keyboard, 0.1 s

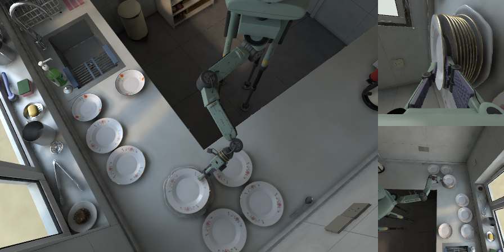R 14 1138 105, -71 35 -61, 26 94 23, 17. Base. Camera 2053, -4 95 32, 100 5 0

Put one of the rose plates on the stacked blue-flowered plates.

> a1 r2 s1 i2 l3 z5
